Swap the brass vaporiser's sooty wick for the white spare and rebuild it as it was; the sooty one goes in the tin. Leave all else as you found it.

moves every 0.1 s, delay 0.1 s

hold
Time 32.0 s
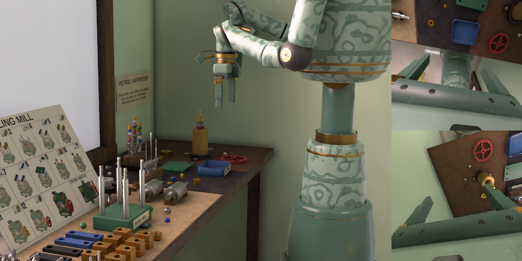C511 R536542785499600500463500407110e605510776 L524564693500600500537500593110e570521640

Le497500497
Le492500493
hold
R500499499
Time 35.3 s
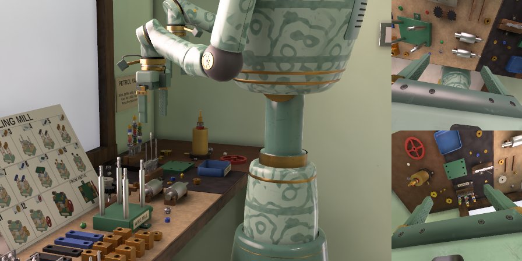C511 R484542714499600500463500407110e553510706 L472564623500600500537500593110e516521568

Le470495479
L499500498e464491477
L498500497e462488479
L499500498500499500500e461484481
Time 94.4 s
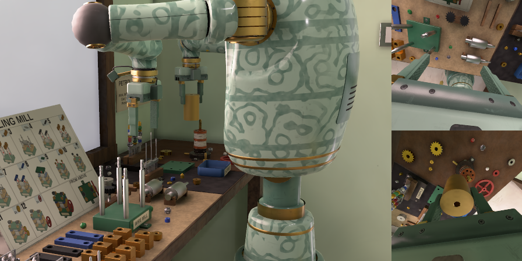C511 R494572754500600500588500547058e566521744 L468571614500600500537500593110e448502546

R475541482
R484547487500501501500
R492549493
R498544497
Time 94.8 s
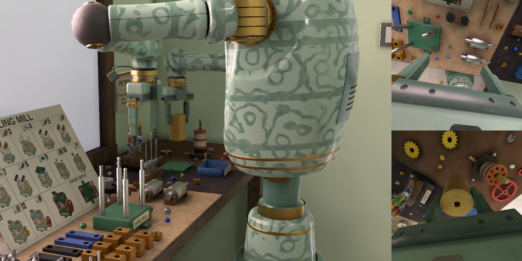C511 R483590746500600499588500547058e555532738 L468571614500600500537500593110e448502546

R500536499
R501523500
R501513500501500500520
R501505500
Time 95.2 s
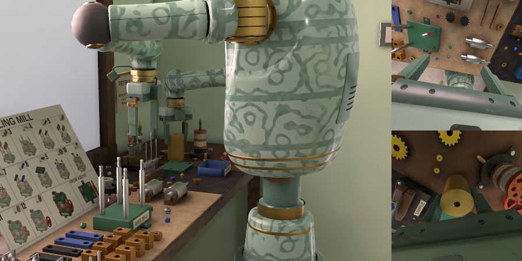C511 R482606746500600499588500547058e553539734 L468571614500600500537500593110e448502546

hold
hold
hold
hold
R500493500
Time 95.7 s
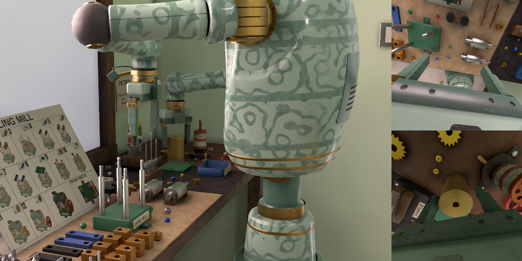C511 R482608746500600500588500547078e553540733 L468571614500600500537500593110e448502546

R500484500500500500491
R501472501
R501463501500499501500
R506460505503498502500
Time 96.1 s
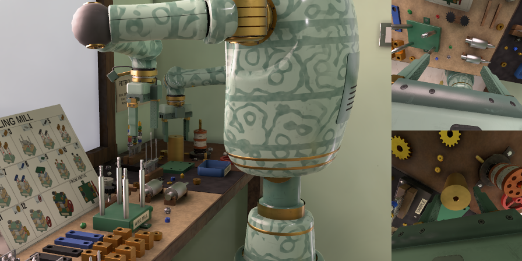C511 R482601746500600500588500547069e554537735 L468571614500600500537500593110e448502546

R513462510508498504500
R523469517513497508500
R530477522517495511500
R533481524519493512500
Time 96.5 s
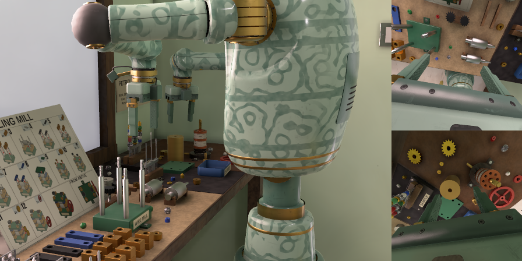C511 R488585750492599512587501550069e565529741 L468571614500600500537500593110e448502546

R532484523519493512500
R525491517515495510500
R517498511510497507500
R509506506506498503500
